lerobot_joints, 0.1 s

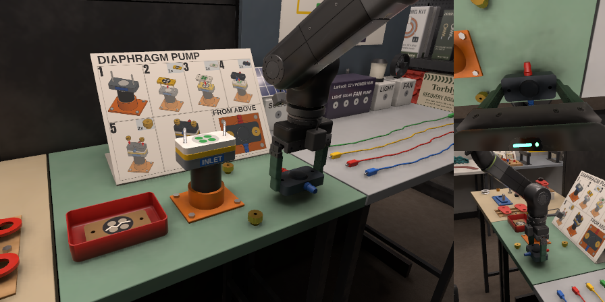R joints -58 37 92 0 51 10, 364 363 45, 0 0 -100, 75 -67 0, 103. Torso joints 430. Camera -204 329 340, 87 29 -40, 32 -95 1
{"j1.pos": -57.9, "j2.pos": 37.0, "j3.pos": 92.0, "j4.pos": 0.1, "j5.pos": 50.9, "j6.pos": 9.6, "grip.pos": 94, "t1.pos": 430.2}

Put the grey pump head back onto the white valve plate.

{"j1.pos": -57.9, "j2.pos": 36.4, "j3.pos": 91.7, "j4.pos": 0.1, "j5.pos": 51.8, "j6.pos": 9.6, "grip.pos": 85, "t1.pos": 430.2}
